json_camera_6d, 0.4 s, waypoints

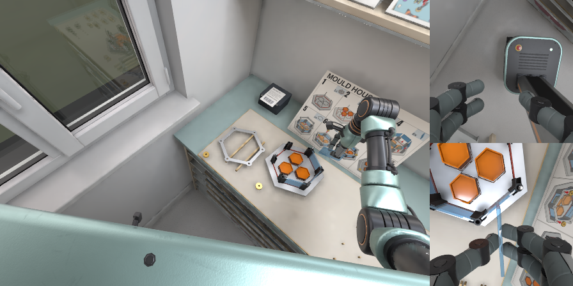R 440 29 757, 1 50 87, 45 -78 44, 0, tips 0 -9 144, 12 7 146, -12 7 146. L -225 330 641, 0 52 86, 99 13 -8, 38, tips 0 28 146, 12 -27 147, -12 -27 147. Base. Camera 826, 0 -52 -86
{"right": {"position": [0.440, 0.029, 0.757], "rotation": [-0.895, -0.384, 0.228, 0.446, -0.777, 0.443], "gripper": 0.000, "thumb": [0.000, -0.009, 0.144], "index": [0.012, 0.007, 0.146], "middle": [-0.012, 0.007, 0.146]}, "left": {"position": [-0.225, 0.330, 0.641], "rotation": [0.152, -0.847, 0.510, 0.988, 0.131, -0.076], "gripper": 0.038, "thumb": [0.000, 0.028, 0.146], "index": [0.012, -0.027, 0.147], "middle": [-0.012, -0.027, 0.147]}, "base": [0.000, 0.000, 0.000]}

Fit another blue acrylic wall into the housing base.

{"right": {"position": [0.370, -0.020, 0.797], "rotation": [-0.939, -0.296, 0.175, 0.344, -0.822, 0.454], "gripper": 0.000, "thumb": [0.000, 0.004, 0.138], "index": [0.012, -0.004, 0.141], "middle": [-0.012, -0.003, 0.141]}, "left": {"position": [-0.226, 0.330, 0.641], "rotation": [0.152, -0.847, 0.510, 0.988, 0.131, -0.076], "gripper": 0.038, "thumb": [0.000, 0.028, 0.146], "index": [0.012, -0.027, 0.147], "middle": [-0.012, -0.027, 0.147]}, "base": [0.000, 0.000, 0.000]}
